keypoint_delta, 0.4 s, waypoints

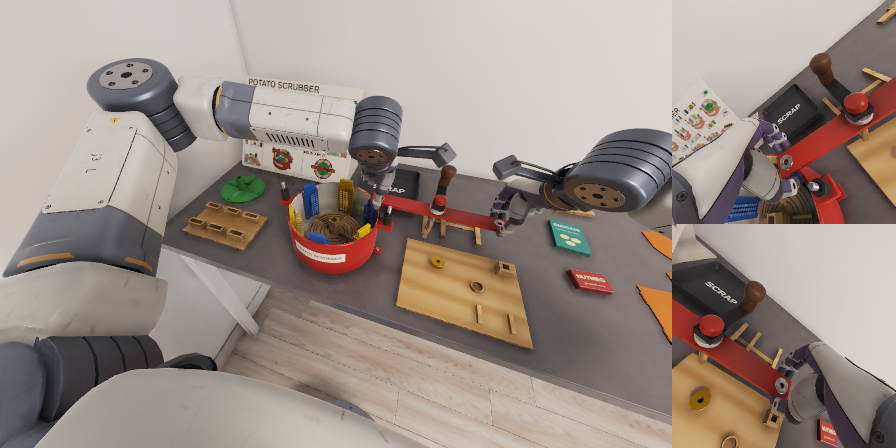R 345 342 323, 0 100 0, 33 0 94, 30, tips 15 25 124, 23 70 125, 7 70 125, -10 42 56, -22 42 51. L 104 338 406, 0 100 0, -33 0 -94, 43, tips 15 -18 124, 24 -76 125, 6 -76 125, -10 -40 61, -21 -39 55. Base. Camera 478, 0 73 69, 100 0 0

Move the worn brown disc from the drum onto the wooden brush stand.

R500499500504500513495500485t502526492i499487496m499487496r500500500l500500500 L459458496496500506504500493t500499500i500501500m500501501r500500505l500500504 B500500500
